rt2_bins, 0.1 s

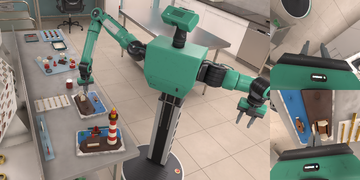R 178 -582 95, 1 1 -100, 82 -57 0, 5. L 306 449 411, 0 -2 -100, 1 100 -2, 40. Base. Camera 1270 295 1085, -76 -33 -56, -46 88 10

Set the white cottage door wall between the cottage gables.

0 128 128 126 128 128 128 255 128 128 128 128 128 128 162 128 128 128
